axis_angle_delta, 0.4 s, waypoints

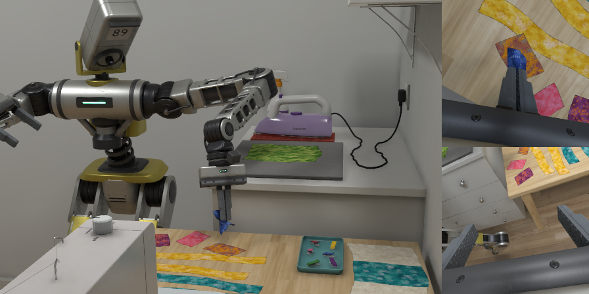R 442 -47 1011, -10 79 -60, 99 0 -15, 110. L 444 468 817, 33 13 -94, 34 -94 -1, 2. Camera 1772 740 1295, -95 -20 -22, -20 98 -2

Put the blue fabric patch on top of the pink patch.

right position: 0.0 0.0 0.0
left position: -2.3 -7.7 -1.0; rotation: -0.04 0.10 -0.99 16.2; gripper: 0.3
